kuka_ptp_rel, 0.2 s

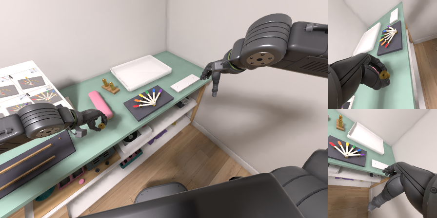R joints 144 70 -121 135 83 -76 64, 421 -238 1074, 0 0 -100, 100 0 0, 81, tips 13 -10 103, 18 89 104, 3 90 105, -11 90 102, -24 88 86. L joints 84 76 -89 138 61 -59 45, 416 205 926, -1 0 -100, -91 42 1, 19, tips 13 -23 104, 20 -54 105, 6 -54 105, -9 -35 48, -18 -34 43. Torso joints 668. Base. Camera 128 -14 1333, 63 -12 -77, -18 -98 0

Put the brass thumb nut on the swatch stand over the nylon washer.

R: PTP_REL {A1 -0.11, A2 0.08, A3 -0.10, A4 0.19, A5 -0.25, A6 0.08, A7 0.15}
L: PTP_REL {A1 0.43, A2 -10.47, A3 -0.23, A4 -4.96, A5 -2.46, A6 -3.40, A7 5.68}
L: GRIP(4.1)
SET_torso({t1 1.5})
